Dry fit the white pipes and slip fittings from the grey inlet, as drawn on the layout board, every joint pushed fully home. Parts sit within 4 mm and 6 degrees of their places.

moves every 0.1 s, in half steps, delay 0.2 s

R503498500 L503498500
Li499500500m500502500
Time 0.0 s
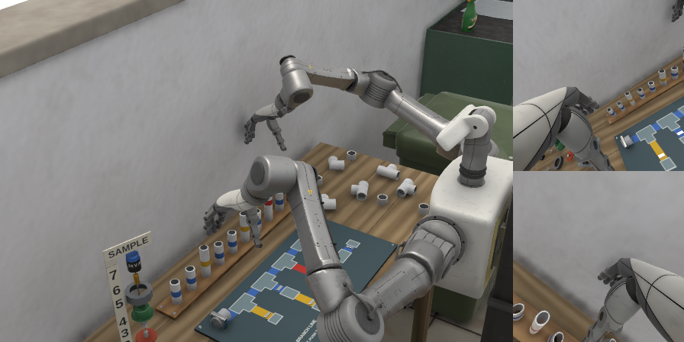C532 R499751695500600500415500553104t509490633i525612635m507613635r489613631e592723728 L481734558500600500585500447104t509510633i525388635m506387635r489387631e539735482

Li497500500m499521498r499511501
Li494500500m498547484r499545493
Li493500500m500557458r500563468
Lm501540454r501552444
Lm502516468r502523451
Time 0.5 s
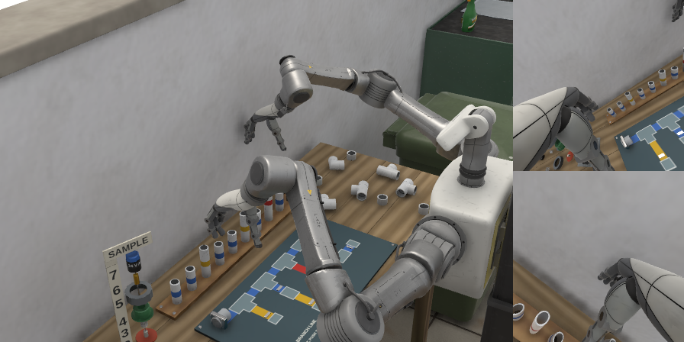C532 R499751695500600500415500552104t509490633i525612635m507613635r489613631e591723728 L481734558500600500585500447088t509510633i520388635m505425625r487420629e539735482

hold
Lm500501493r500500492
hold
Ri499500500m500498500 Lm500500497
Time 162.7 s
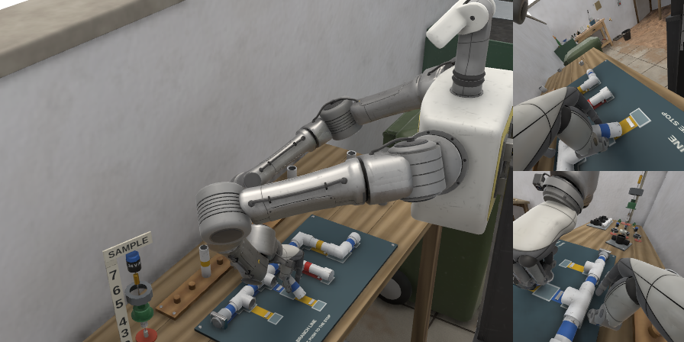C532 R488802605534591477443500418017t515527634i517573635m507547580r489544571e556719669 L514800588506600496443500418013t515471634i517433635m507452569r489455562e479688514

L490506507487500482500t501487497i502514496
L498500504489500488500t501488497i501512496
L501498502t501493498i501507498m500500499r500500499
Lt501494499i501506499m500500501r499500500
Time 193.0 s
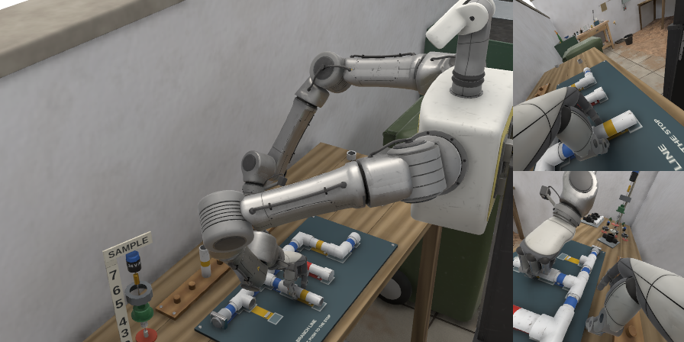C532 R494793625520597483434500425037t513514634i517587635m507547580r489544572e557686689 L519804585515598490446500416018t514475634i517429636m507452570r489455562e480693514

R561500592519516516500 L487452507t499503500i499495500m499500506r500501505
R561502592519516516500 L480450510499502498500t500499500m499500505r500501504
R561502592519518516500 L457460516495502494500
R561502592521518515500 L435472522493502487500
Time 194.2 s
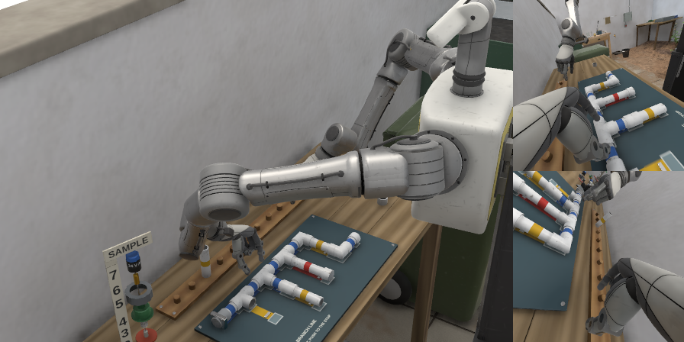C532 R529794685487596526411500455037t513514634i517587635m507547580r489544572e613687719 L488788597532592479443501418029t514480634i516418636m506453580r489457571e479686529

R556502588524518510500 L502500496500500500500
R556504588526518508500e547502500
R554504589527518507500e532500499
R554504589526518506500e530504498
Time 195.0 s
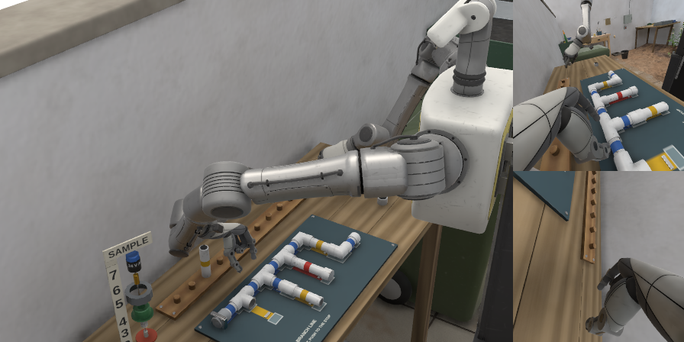C532 R554795729489576563402500482037t513514634i517587635m507547580r489544572e638688719 L484788598534591477443500418029t514480634i516418636m506453580r489457571e480688533

R554504589526518501500
R553504587526518501500
R551504584527518500500
R546502578524516500500e495522496
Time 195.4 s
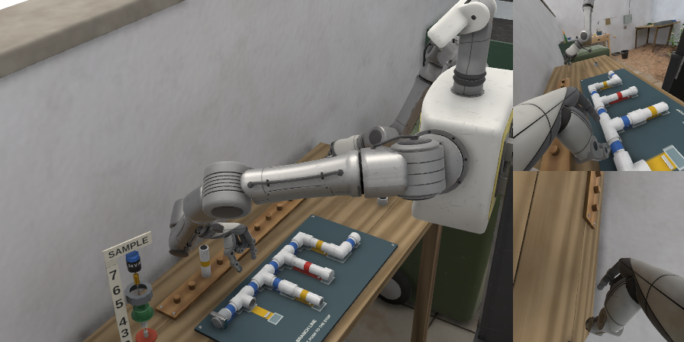C532 R565796747495565576400500494037t513514634i517587635m507547580r489544572e640689719 L484788598533591477443500418029t514480634i516418636m506453580r489457571e480688533

R538502566520514498500e490520497
R529502551516512498500e490520497
R517500527
hold
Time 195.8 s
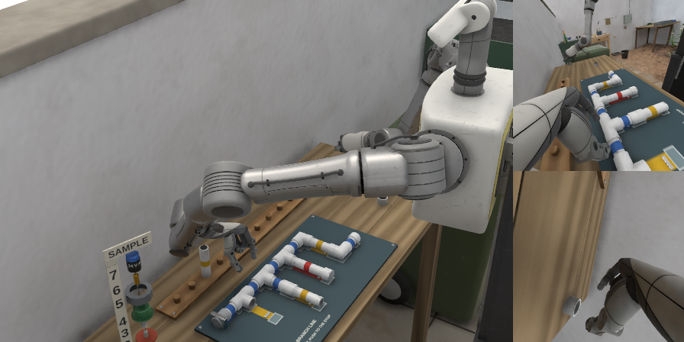C532 R575796765505551586400500505037t513514634i517587635m507547580r489544572e641693718 L484788598533591477443500418029t514480634i516418636m506453580r489457571e480688533

hold
hold
hold
R500498497
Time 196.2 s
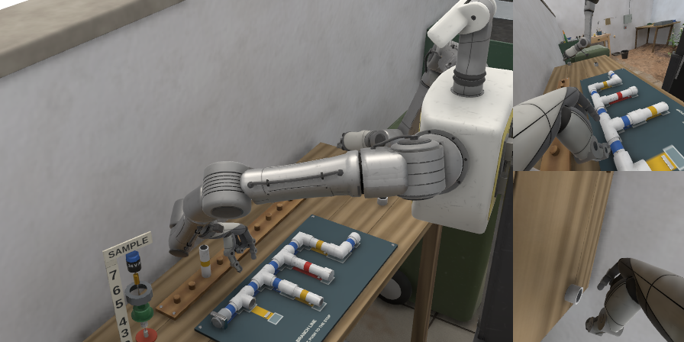C532 R578796769507548588400500508037t513514634i517587635m507547580r489544572e641694718 L484788598534591477443500418029t514480634i516418636m506453580r489457571e480688533

hold
R499498496
L501498494
R499496496
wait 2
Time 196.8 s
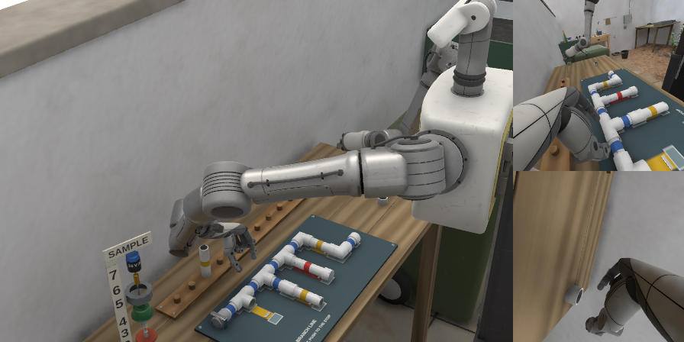C532 R577797769507548588400500508037t513514634i517587635m507547580r489544572e641695717 L484788598533591477443500418029t514480634i516418636m506453580r489457571e480687532

hold
R502512499503500500500t501505500i500497500 L509508513t500497501i500504500
R500526500t501507500i500495500 L517520527t501496501i500506500
R499536498 L521530539t501495500i500506500
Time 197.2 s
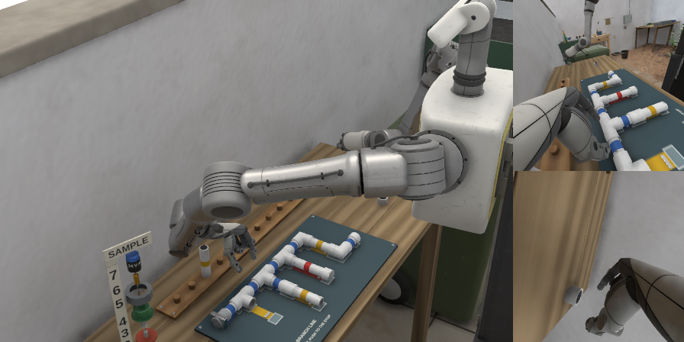C532 R577797769507547588400500508037t513514634i517587635m507547580r489544572e641695718 L484788598533591477443500418029t514480634i516418636m506453580r489457571e480688532

R500540497i500495500 L521538539t501494500i500506500
R502536496t500502500i499495500 L515542524t500496499i500505499
R500524497t500502500 L507542507t501491498i501509498m500500498r500499498
R499510496t501504500i500495500 L504538495t500500499i500501500m501500500r500500501
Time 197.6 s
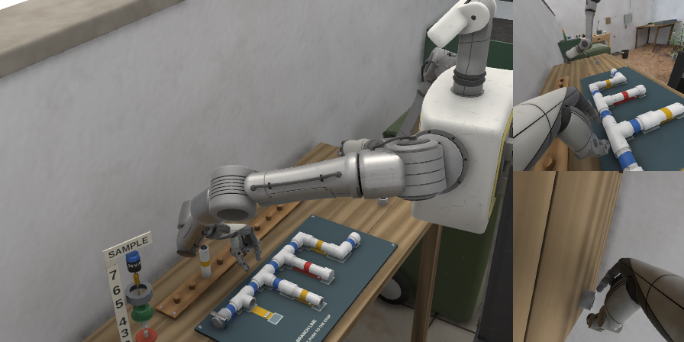C532 R577806769507547588400500508026t514521634i516580635m507547580r489544572e638703715 L488797607534591476443500418018t515473634i516426636m506453580r489457571e483697541

Rt501504500i500495500 L504532492t500497500i500504500m500500499r501500500
R502498496t501505500i500495500 L505520494t499503501i499497501m500500501r500500501
Rt501504500i500495500 L508508494
Rt501505500i500495500 L506500495
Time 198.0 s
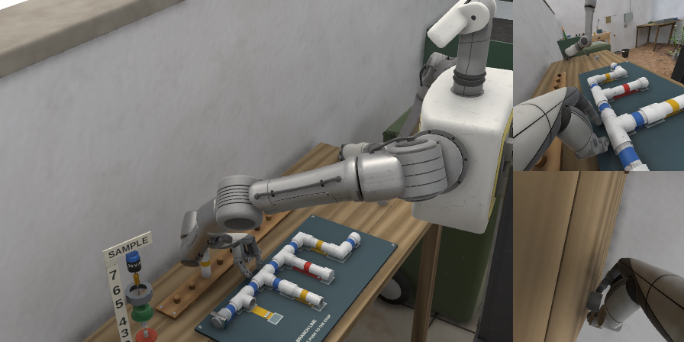C532 R577808769507547588400500508019t514526634i516575635m507547580r489544572e637705715 L489804606534591477443500418013t515470634i517429635m507453579r490457571e486703542

Rt500502499i500497499r500500499
R500496497t500507498i501493498m500500498r500500498 L502498496
R500492497t501512497i502487497m500500496r500500497
R500476497t501514497i502486497r500500497
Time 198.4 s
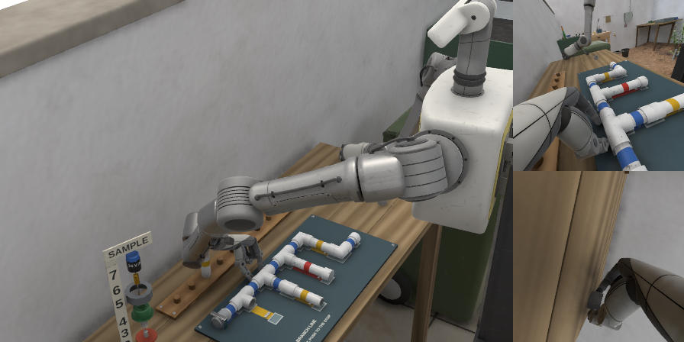C532 R577808769507547588400500508017t515527634i516573635m507547580r489544571e637705715 L489804606534591477443500418016t515472634i516427636m507453580r489456571e486703542

R500456497t501514497m500500497r500500497e503464510
R494440492498500501500t501515496m500500497r500500497
R484436482496496501500t501515496m500500497r500500497
R467446462490492500500t501514496m500500497r500500497
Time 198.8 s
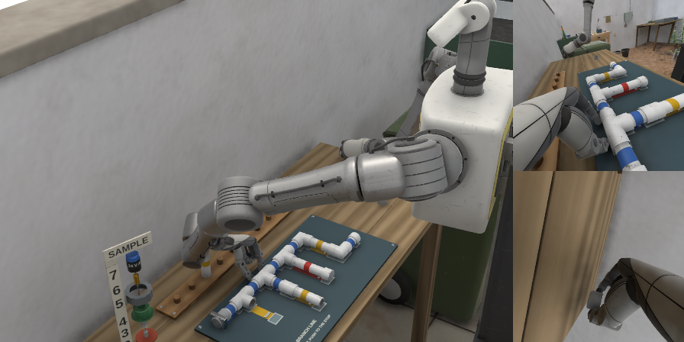C532 R577802769507547588400500508015t515528634i517572635m507547576r489544567e638701716 L489804606534591477443500418016t515472634i516427636m507453580r489456571e486703542

R450458445483490500500t501514497m500500497r500501497
R436470432478488501500t501514497m500500497r500501497e486468508
R431474424478484501500t501514497m500500497r500501497e480474507
R433478420478484501500t501514497m500501497r500501498e484482505
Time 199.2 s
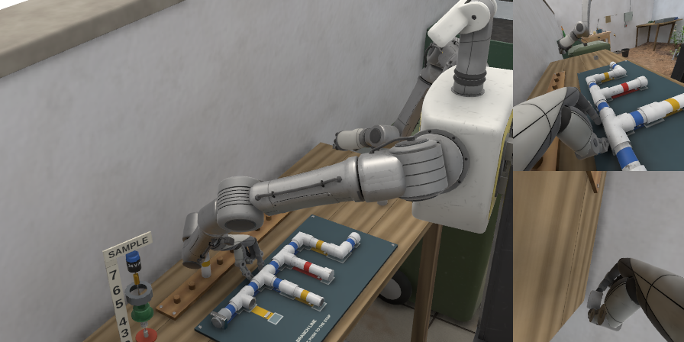C532 R566792757501557582400500501015t515528634i517572636m507547571r489544563e640689719 L489804606534591477443500418016t515472634i516427636m507453580r489456571e486703542

R440480417477484499500t501514497e481484504
R448482411476484498500t501514497m500501498r500502499
R459486406476484498500t501514497m500501499
R470490401476484498500t501514496
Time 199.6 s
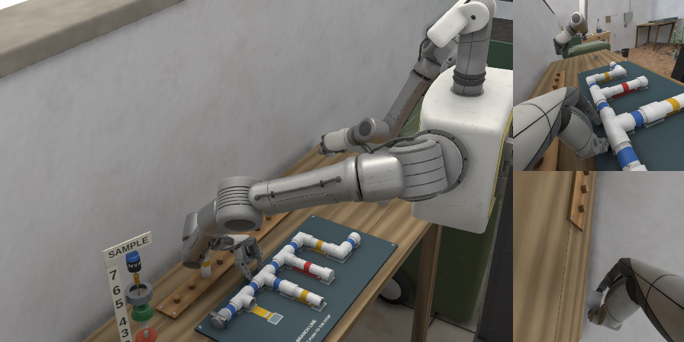C532 R553788739493570571401501489016t515528634i517572636m507548568r489546561e636685720 L489804606534591477443500418016t515472634i516427636m507453580r489456571e486703542

R478494398476484498500t501514496e484496502
R479494396478484496500t501514496e477496502
R481496395476484495500t501514497i502486496e474498502
R480496394478484494500t501514497
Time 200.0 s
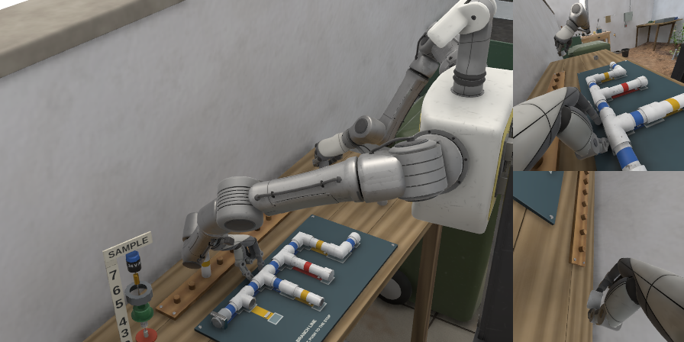C532 R547788720487580558402500479016t515528634i517572636m507549567r489547560e635684720 L489804606533591477443500418016t515472634i516427636m507453580r489456571e486703542

R481496395478486494500t501514497
R479494396477486492500t501514496i501487496
R481496395477484492500t501514496e453502500
R480496394477484492500t501515496
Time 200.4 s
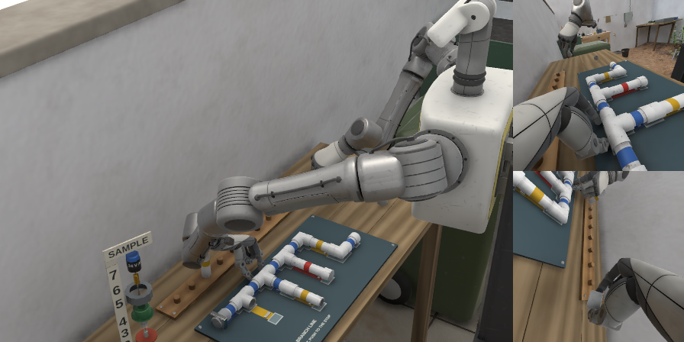C532 R543788697486589543405500468016t515528634i517572635m507549567r489547560e629684720 L489804606534591477443500418016t515472634i516427636m507453580r489456571e486703542

R478496395479484491500t501514497
R480496394479484491500t501514497
R481496395479484491500t501514497
R481496395479484488500t501514497e426506487
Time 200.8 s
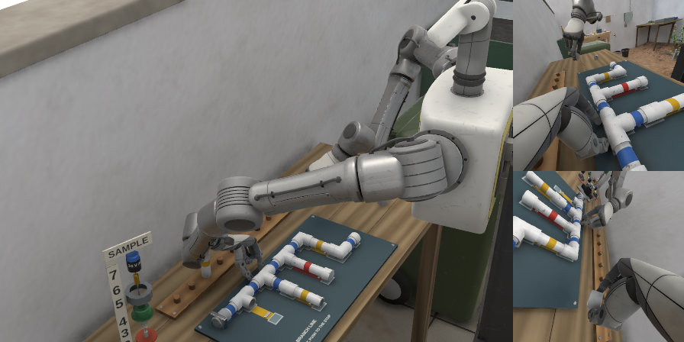C532 R538788674488596526410500457016t515528634i516572635m507549567r489547560e619685720 L489804606534591477443500418016t515472634i516427636m507453580r489456571e486703542

R481498395479486488500t501514497e418504483
R483500394481486487500t501514497
R487502393481484487500t501514497
R495502395481484487500t501514497
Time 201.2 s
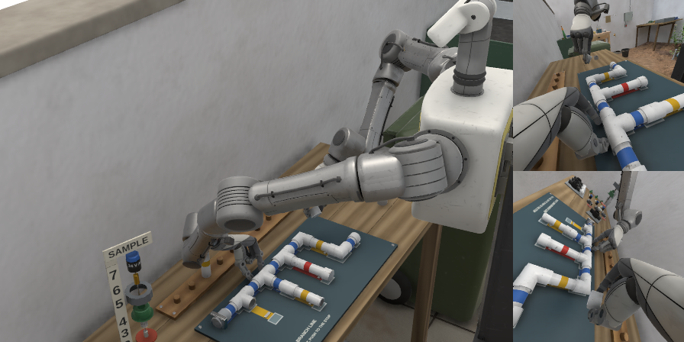C532 R534788651494599510415500447016t515528634i516572635m507549567r489547560e605687717 L489804606534591477443500418016t515472634i516427636m507453580r489456571e486703542

R503506394481484487500t501514497
R505508395481484487500t501515497
R507510394482486486500t501515497
R507510394482486486500t501514496e423520452
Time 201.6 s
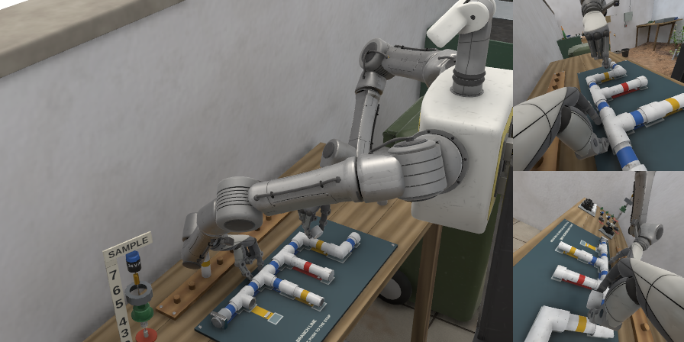C532 R534790625505600494423500436016t515528634i516572635m507549567r489547560e586693709 L489804606533591477443500418016t515472634i516427636m507453580r489456571e486703542

R507510394484484485500t501514496e423516447
R507510394484484485500t501514496e426518442
R509510393484486485500t501514497
R510512394483486483500t501514497
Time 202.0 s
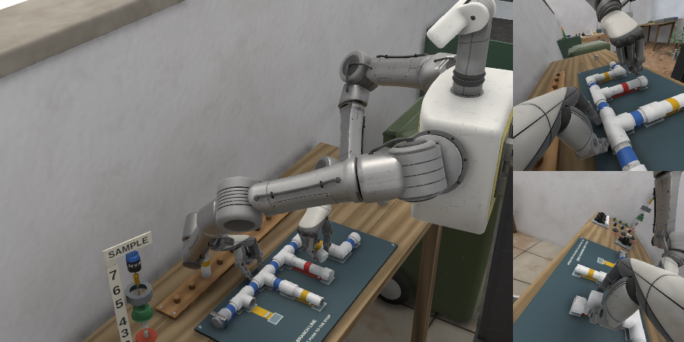C532 R535792604517597484430501428016t515528634i516572635m507549567r489547560e574696701 L489804606533591477443500418016t515472634i516427636m507453580r489456571e486703542

R508512395484484482500t501514497
R506512399485486483500t501514497
R504516410488488487500t501514497
R499528447493492490500t501514497
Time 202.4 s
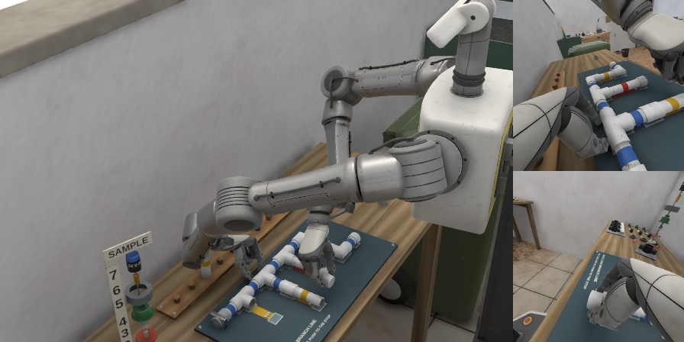C532 R538795578534591475440500420016t515528634i516572635m507549567r489547560e555701681 L489804606534591477443500418016t515472634i516427636m507453580r489456571e486703542

R493536483498496497500t500515496
R491536501t500515496
R495530506498500501500t500515496
R501516504t500514497
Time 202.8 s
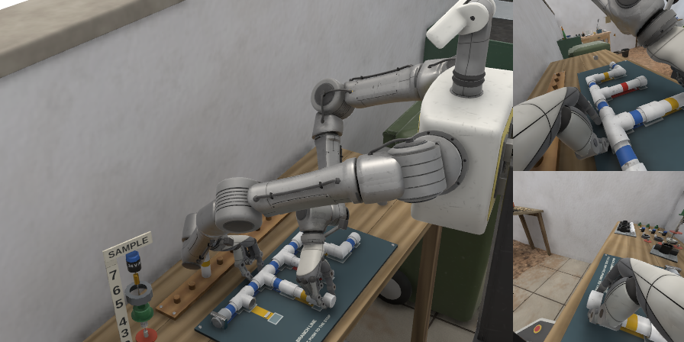C532 R536802571539588474443501418016t515528634i516572635m507549567r489547560e551706672 L489804605534591477443500418016t515472634i516427636m507453580r489456571e486703542

Rt500514497
Rt500514497
Rt500514496
Rt500514496
Rt500514496
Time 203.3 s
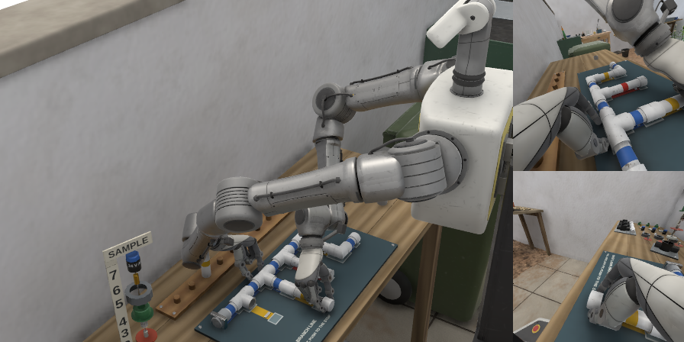C532 R536804572539588473443500418016t515528634i516572635m507549567r489547560e551707672 L489804605534591477443500418016t515472634i516427636m507453580r489456571e486703542

Rt500514497
Rt500514497
Rt500514497 L503498500
R504500502t500514497 L504498502
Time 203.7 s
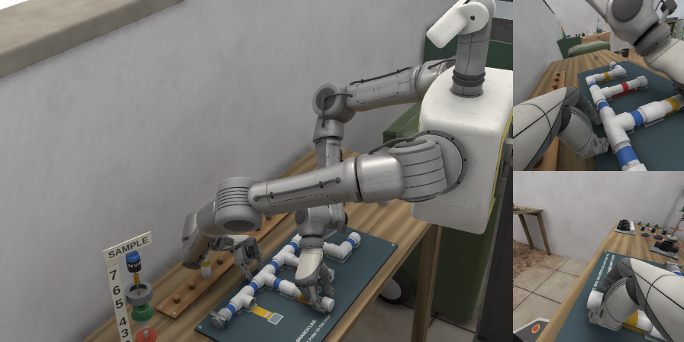C532 R536804572539588473443500418016t515528634i516572635m507549567r489547560e551707672 L489804605534591477443500418016t515472634i516427636m507453580r489456571e486703542

Rt500514496
Rt500514496
Rt500514496
Rt500514497
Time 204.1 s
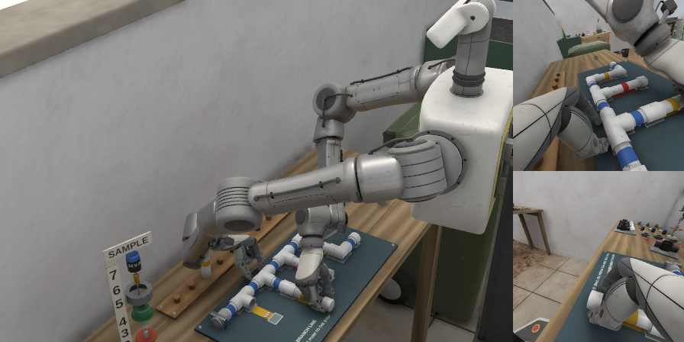C532 R536804572539588473443500418016t515528634i516572635m507549567r489547560e551708672 L489804606534591477443500418016t515472634i516427636m507453580r489456571e486703542

Rt500514497 L503496498
R500500503t500514497
R495502506t500514497 L504498499
R490502507t500514497
R490500507t500515496 L504498499
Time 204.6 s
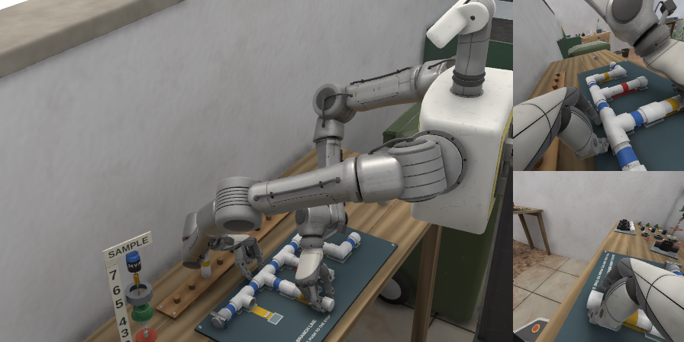C532 R536804572539588473443500418016t515528634i516572635m507549567r489547560e551707672 L489804606534591477443500418016t515472634i516427636m507453580r489456571e485702542

R493498507t500515496
R493498507t499514496
R491498509t499514497
R491498509t499514497
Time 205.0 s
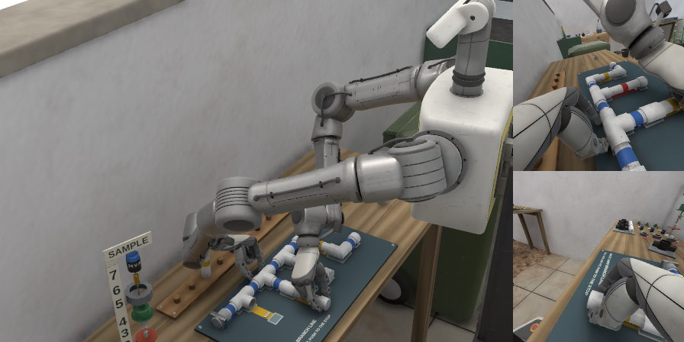C532 R534805574539588473443500418016t515528634i516572635m507549567r489547560e551706672 L489804606534591477443500418016t515472634i516427636m507453580r489456571e485702542

R493498507t499514497
R496498505t499515496
R500498503t499515496
Rt499515496 L502498499
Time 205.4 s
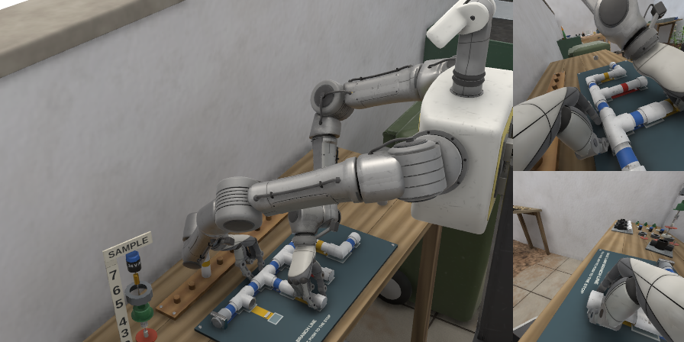C532 R531805576539588473443500418016t515528634i516572635m507549567r489547560e550704672 L489804606534591477443500418016t515472634i516427636m507453580r489456571e485702542

Rt499514496 L498498501
Rt499514496 L498498504
Rt499514496
Rt499514497
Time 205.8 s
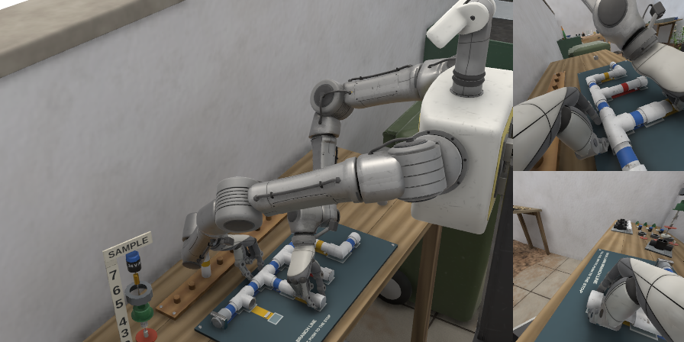C532 R531805576539588473443500418016t515528634i516572635m507549567r489547560e550704672 L489804606534591477443500418016t515472634i516427636m507453580r489456571e486703542

Rt499514497
Rt499514497
Rt499515496
Rt499515496
R503498500501500502500t499507499i501493499 L498488501t500503500i500497500
R503498500502500503500t500499500i500499500 L494472505t499506500i500494500
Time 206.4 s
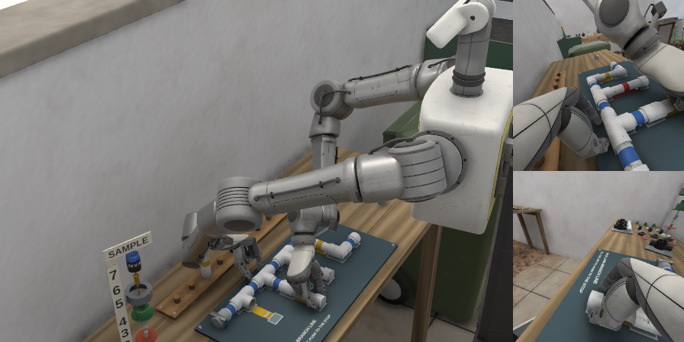C532 R531805576539588473443500418016t515528634i516572635m507549567r489547560e550704672 L489804606534591477443500418016t515472634i516427636m507453580r489456571e486703542

R504498499502500503500i500501500 L489456508t499509500i500491500
L487444509501498502500t499508500i500492500
R502498499t500500499i500501500 L482436506505496506500
Rt500499500i500501500 L473430497508492514500
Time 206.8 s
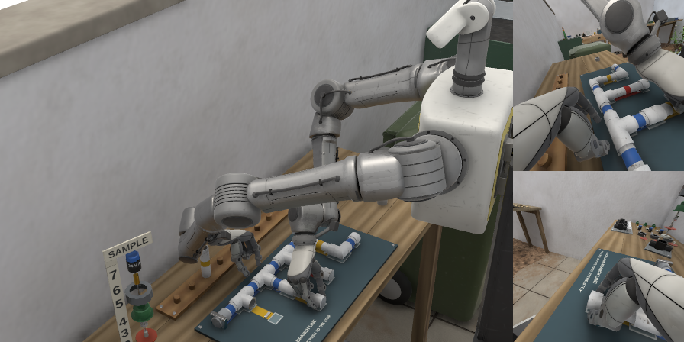C532 R531805576537589474443500418019t515526634i516573635m507549567r489547560e550705672 L487799607533591477443500418025t514478634i516421636m507453580r489456571e485699542

Rt499495500i500505500m500500501 L467432492512488521500
Rt499493500i500508500m500499506r500498505 L460436492515486524500
R503488500i500506500 L451448494516484525500
R503470500m500500506r500499506 L443462499514484527500
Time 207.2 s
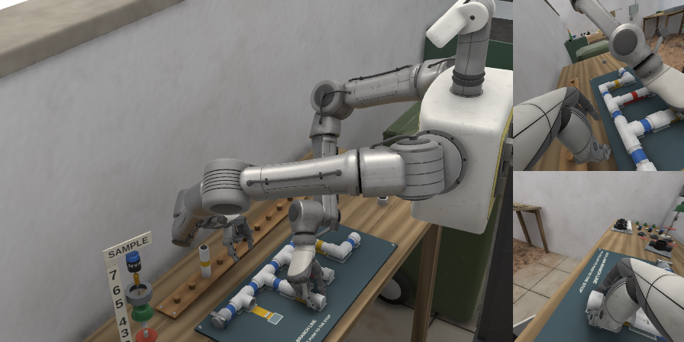C532 R531805576537589475443500418024t514523634i516577635m507549568r489547561e550705672 L479784608523596486449499414032t513482634i516416636m507453580r489456571e479682531

R501456504m500500506r500499506 L440478502514484527500
R499448508m500499506 L436488507513486525500
R490454524501500502500r500499503 L440496506509488523500
R478468548502500503500m500500502r500499502 L449498507508488521500
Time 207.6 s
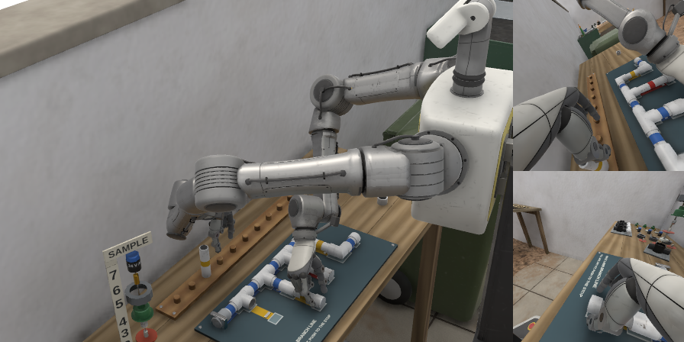C532 R531799576537589475443500418030t513519634i516582635m507548576r489545568e549700674 L467777608507600497458500409032t513483634i516416636m507453580r489456571e478677523

R466480569502500503500t500501500 L466498505506492515500
R458486582502500503500 L487498502
R454492587504500505500
R454492587504500505500
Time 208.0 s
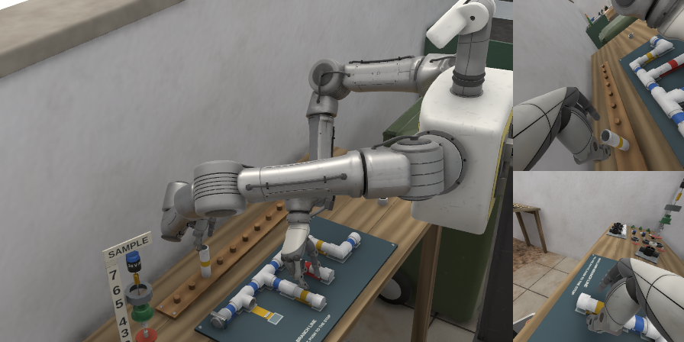C532 R524792588535591476443500418029t513519634i516582635m507547580r489543571e549687680 L455777609492600503466500406032t513483634i516416636m507453580r489456571e478678520

R456492586504500505500
R454492587504500505500
R458492585504500505500
R458492582504500505500
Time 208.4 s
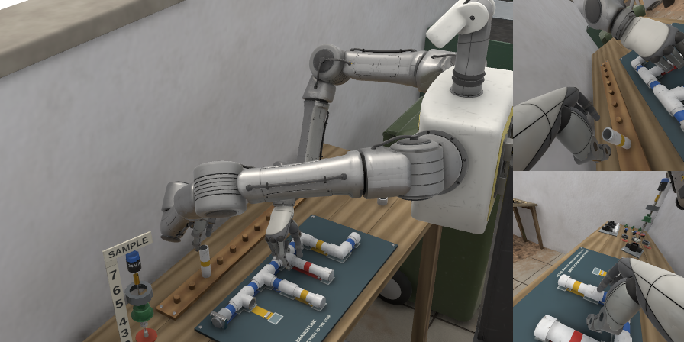C532 R514791607531592478443500418029t514520634i516582635m507547580r489543571e550679683 L455777609492600503466500406032t513483634i516416636m507453580r489456571e478678520

R463494571
R471494558504500502500
R481494538
R493496517
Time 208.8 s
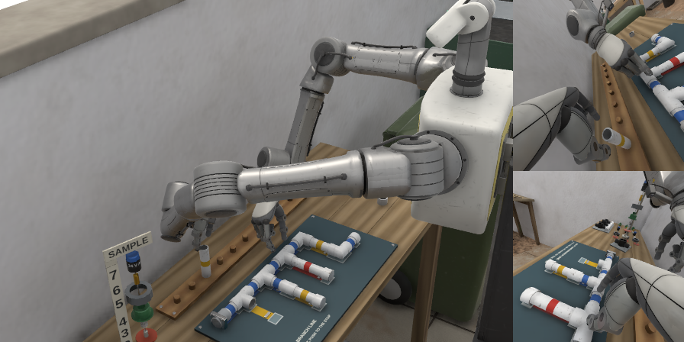C532 R505789622529593479443499418029t514520634i516582635m507547580r489543571e550676683 L455777609492600503466500406032t513483634i516416636m507453580r489456571e478678520

hold
hold
hold
hold
Rt500503500i500497500 L504514502t501495500i500504500
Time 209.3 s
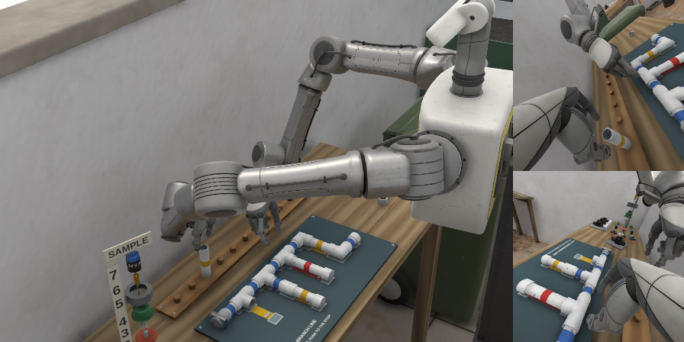C532 R502789627528594481443500418029t514520634i516582635m507547580r489543571e550675683 L455777609492600503466500406032t513483634i516416636m507453580r489456571e478678520

Rt500504500i500495500 L504532502t501494500i500506500
Ri500495500 L506544501t501494500i500506500
Rt500504500i500495500 L504548499t501496500i500506500
Ri500496500 L502544499t501497500i500506500
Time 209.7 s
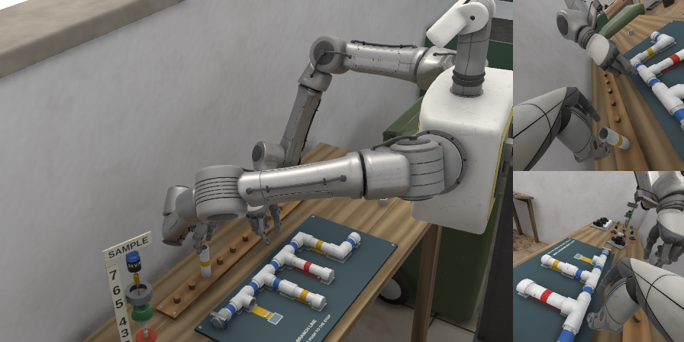C532 R503789627528594481443500418024t514522634i516578635m507547580r489543571e550675683 L455782610492600503466500406025t514478634i516420636m507453580r489456571e478681521

Rt500503500 L502532499t501497500i500506500
Rt500501500i500498500 L504516499t501497500i500506499
Rt500506499i501493499m500500499r500500498 Lt501496500i500506499
Rt500502500i500499500m500500501r500501500 Li500505500
